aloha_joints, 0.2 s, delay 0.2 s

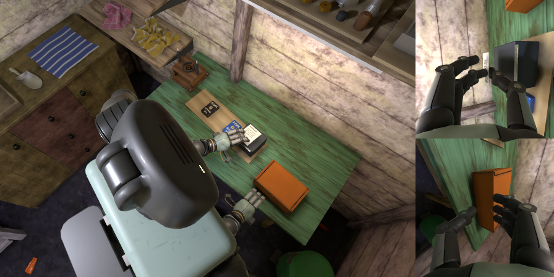R joints -25 19 -50 109 41 -22 2, 365 -51 94, 80 16 -58, 56 11 82, 30, tips 0 -25 145, 23 23 147, 0 23 147, -23 23 147. L joints 8 50 -80 106 54 -15 36, 472 187 157, 93 -22 -29, -28 7 -96, 0, tips 0 12 146, 23 -19 147, 0 -1 142, -23 -18 146. Torso joints 909. Base. Camera 83 -133 1212, 22 35 -91, 83 -56 -1
[0.133, 0.872, -1.388, 1.858, 0.951, -0.265, 0.635, 0.00, 0.000, 0.012, 0.146, 0.023, -0.019, 0.147, 0.000, -0.001, 0.142, -0.023, -0.018, 0.146, -0.434, 0.326, -0.873, 1.897, 0.712, -0.377, 0.028, 0.24, 0.000, -0.025, 0.145, 0.023, 0.023, 0.147, 0.000, 0.023, 0.147, -0.023, 0.023, 0.147, 0.909, 0.000, 0.000, 0.000]

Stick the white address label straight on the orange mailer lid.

[0.134, 0.883, -1.383, 1.882, 0.950, -0.275, 0.626, 0.00, 0.000, 0.009, 0.144, 0.023, -0.018, 0.146, 0.000, 0.003, 0.139, -0.023, -0.018, 0.146, -0.434, 0.326, -0.873, 1.897, 0.712, -0.377, 0.028, 0.24, 0.000, -0.025, 0.145, 0.023, 0.024, 0.148, 0.000, 0.023, 0.147, -0.023, 0.023, 0.147, 0.909, 0.000, 0.000, 0.000]
